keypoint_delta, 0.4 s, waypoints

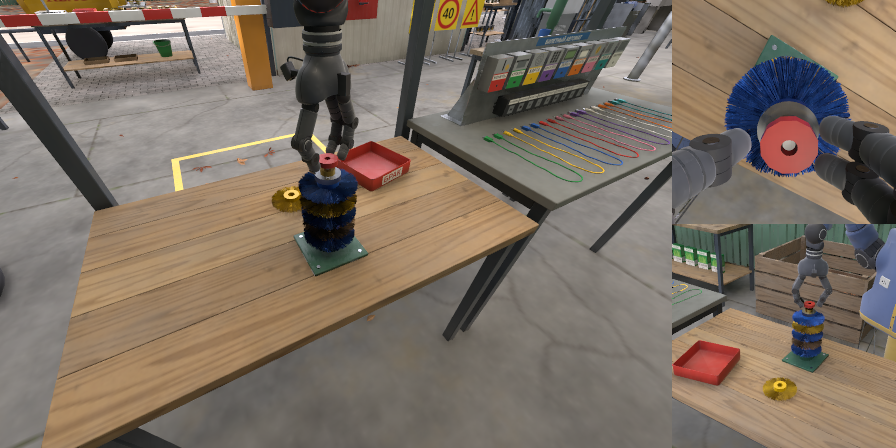R -21 266 490, 0 100 0, 59 0 81, 48, tips 0 -36 176, 15 35 178, -15 35 178. Camera 536, 0 68 74, 100 0 0

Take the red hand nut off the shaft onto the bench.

R500500502470501543533501454t500500500i500500500m500500500
